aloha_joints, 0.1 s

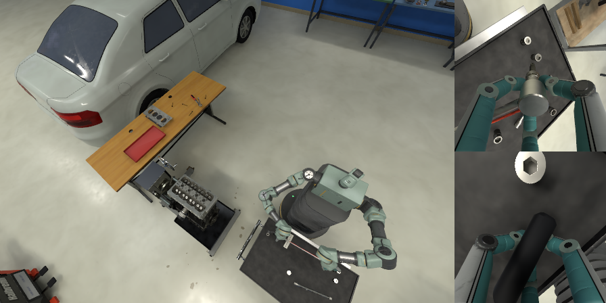R joints 64 35 -63 106 113 -129 -71, 499 -178 844, 9 0 -100, -100 0 -9, 0, tips 0 -11 144, 1 10 142, 0 -1 140. L joints 123 14 -122 92 148 -117 13, 506 166 1033, 1 48 -88, 1 88 48, 14, tips 0 21 145, 11 -8 145, -8 -6 145. Torso joints 321. Base. Camera 783 -302 2515, -36 -35 -87, -58 81 -9
[2.140, 0.239, -2.126, 1.607, 2.590, -2.034, 0.231, 0.10, 0.000, 0.021, 0.145, 0.011, -0.008, 0.145, -0.008, -0.006, 0.145, 1.109, 0.619, -1.108, 1.859, 1.980, -2.256, -1.240, 0.00, 0.000, -0.011, 0.144, 0.001, 0.010, 0.142, 0.000, -0.001, 0.140, 0.321, 0.000, 0.000, 0.000]

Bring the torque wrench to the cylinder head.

[2.143, 0.237, -2.128, 1.607, 2.593, -2.036, 0.235, 0.19, -0.001, -0.010, 0.125, -0.023, 0.016, 0.109, 0.022, 0.016, 0.115, 1.115, 0.623, -1.110, 1.865, 1.989, -2.257, -1.234, 0.10, 0.000, 0.009, 0.132, -0.015, -0.009, 0.127, 0.016, -0.009, 0.125, 0.321, 0.000, 0.000, 0.000]
